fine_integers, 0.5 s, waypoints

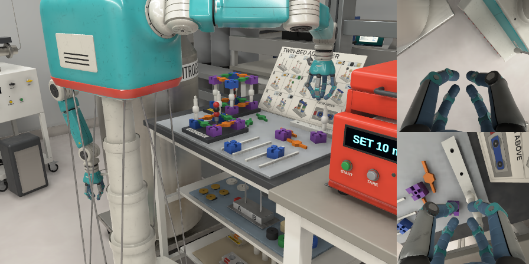R 505 -482 1013, 0 1 -100, 13 -99 -1, 25, tips 0 -19 123, 19 0 123, 0 19 123, -19 0 123. L 82 341 532, 0 0 -100, 0 -100 0, 20, tips 0 17 123, 17 0 123, 0 -17 123, -17 0 123. Base. Camera -755 -1005 1361, 71 62 -34, 64 -76 -4
50505,-48198,101308,-31287,-2086,-26,2513,0,-1944,12309,1915,0,12313,0,1909,12312,-1902,0,12311,8188,34121,53245,-31413,-2,31,1992,0,1681,12311,1677,0,12318,0,-1651,12322,-1676,0,12319,0,0,0

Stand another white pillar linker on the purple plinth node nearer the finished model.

51513,-50114,100019,-31245,-2106,104,2537,0,-1955,12264,1864,0,12329,0,1893,12310,-1936,0,12323,8200,34138,53232,-31410,1,25,1985,0,1652,12331,1657,0,12270,0,-1655,12270,-1654,0,12271,-49,0,0
